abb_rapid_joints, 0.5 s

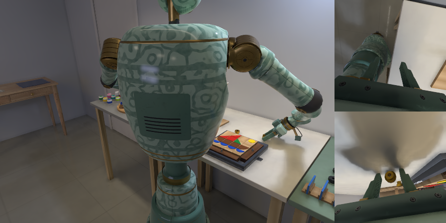R joints 17 55 -35 59 136 -72 -87, 387 -417 16, 23 64 -73, -94 33 0, 44. L joints 57 37 -98 123 79 -99 -5, 273 125 86, 1 1 -100, 81 -58 1, 49. Torso joints 451. Base. Camera -774 -186 628, 89 25 -38, 25 -97 -4
T_ROB_R: MoveAbsJ [16.5,54.6,-35.5,58.7,136.5,-71.9,-86.7], vmax, fine, tool0;
T_ROB_R: g_MoveTo 44.3;
T_ROB_L: MoveAbsJ [56.6,37.2,-97.7,122.7,79.2,-99.4,-4.7], vmax, fine, tool0;
T_ROB_L: g_MoveTo 48.9;
Set_torso [450.9];
Set_base [0.0,0.0,0.0];

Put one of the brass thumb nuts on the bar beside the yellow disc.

T_ROB_R: MoveAbsJ [18.4,62.5,-41.6,74.8,122.1,-63.9,-69.3], vmax, fine, tool0;
T_ROB_L: MoveAbsJ [56.6,37.2,-97.7,122.7,79.2,-99.3,-4.8], vmax, fine, tool0;
T_ROB_L: g_MoveTo 49.5;
